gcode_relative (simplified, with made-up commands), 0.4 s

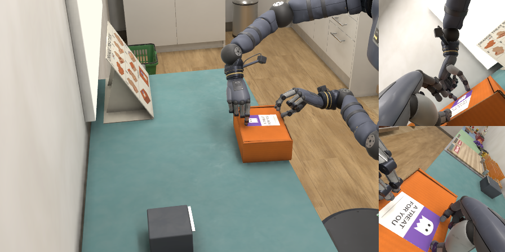R 560 -12 92, -7 0 -100, 0 100 0, 26, tips 14 18 124, 15 74 126, 6 44 74, -10 40 66, -22 39 59. L 433 -16 108, 83 14 -54, -54 -3 -84, 21, tips 15 -28 124, 24 -65 125, 6 -65 125, -10 -40 66, -21 -39 60. Base. Camera 842 1507 952, -5 -87 -50, -100 8 -4

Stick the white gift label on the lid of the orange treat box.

T1 G91 G1 X0.0 Y0.0 Z0.0 A0.0 B0.0 C0.0 S24.1
T1 M100 (thumb) 0.7 1.2 0.0
T1 M100 (index) 1.2 -0.3 -0.2
T2 G91 G1 X-39.7 Y4.0 Z-14.8 A-3.6 B6.0 C-8.7 S21.6
